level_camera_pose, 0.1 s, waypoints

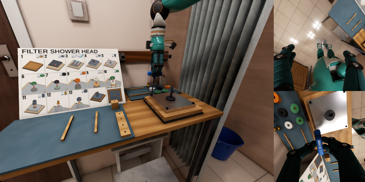R 83 91 459, -2 100 0, 12 0 -99, 10, tips 0 -14 145, 12 12 146, -12 15 146. L -298 -138 -91, 5 100 6, 59 -7 81, 126, tips 0 75 145, 12 -74 147, -12 -74 147. Base. Head -52 22. Camera 250, 0 37 93, 100 0 0
R521523365498600500512500401010t500500500i500500500m500500500 L425465227505600506559493581126t500500500i500500500m500500500 B500500500 E500500

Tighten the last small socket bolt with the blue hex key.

R521523364498600500511500401000t500519491i500488495m500480491 L426465227504600505559493581126 E504500
